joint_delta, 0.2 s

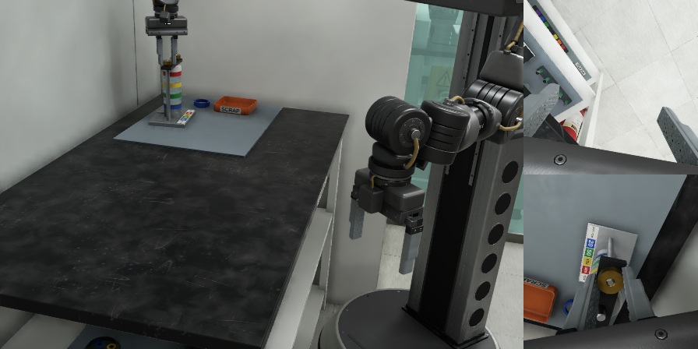R joints 91 55 -128 58 -58 20 -160, 515 -623 983, 0 0 -100, 98 -20 0, 27. L joints 25 2 20 78 -29 -103 10, 549 348 880, 0 0 -100, 0 100 0, 110. Torso joints 900. Base. Camera 1145 935 1348, -49 -78 -39, -86 51 4

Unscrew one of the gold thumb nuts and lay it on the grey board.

R501500500499499501499515 B500500500
